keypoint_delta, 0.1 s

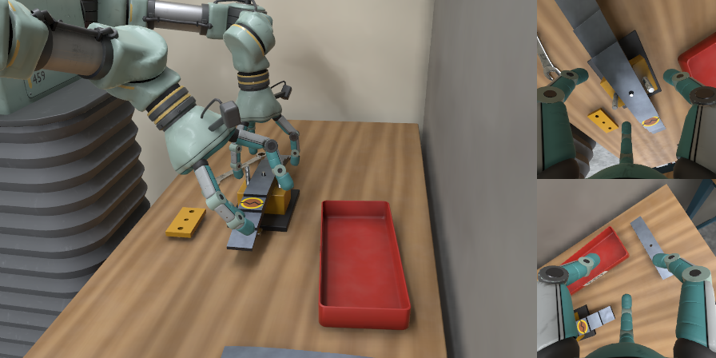R -33 328 595, 59 79 -17, -78 51 -35, 83, tips 0 -50 147, 43 25 147, -43 25 147. L -31 418 953, 5 100 -1, 98 -5 -21, 116, tips 0 65 147, 58 -33 147, -58 -34 147. Base. Camera 1368, -2 44 90, 100 4 0

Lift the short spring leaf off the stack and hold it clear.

R500500500504498502497502499t500500500i500500501m500500500 L500522500486501503516500497t500497502i485508501m514508501 B500500500
